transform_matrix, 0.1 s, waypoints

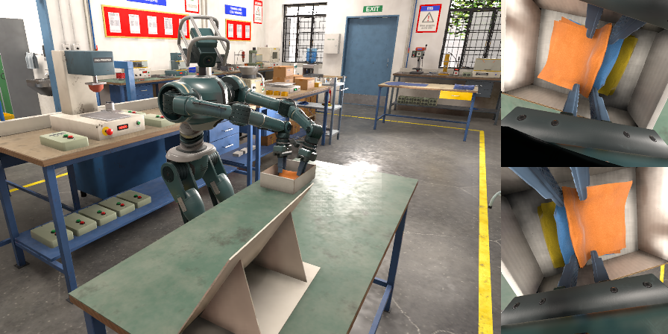R 436 85 47, 9 -17 -98, -1 -98 17, 25. L 536 81 53, -20 -18 -96, -1 98 -18, 20. Base. Camera 1139 -1336 621, -50 80 -33, 85 53 1
right matrix: 0.996 -0.014 0.089 0.436 0.001 -0.985 -0.174 0.085 0.090 0.173 -0.981 0.047; gripper: 0.025
left matrix: -0.981 -0.010 -0.196 0.536 0.026 0.984 -0.176 0.081 0.195 -0.178 -0.965 0.053; gripper: 0.020
base: 0.000 0.000 0.000

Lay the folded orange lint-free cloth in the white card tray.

right matrix: 0.996 -0.013 0.090 0.436 0.002 -0.987 -0.162 0.087 0.091 0.162 -0.983 0.051
left matrix: -0.981 -0.012 -0.193 0.536 0.021 0.985 -0.169 0.084 0.193 -0.170 -0.966 0.056
base: 0.000 0.000 -0.001
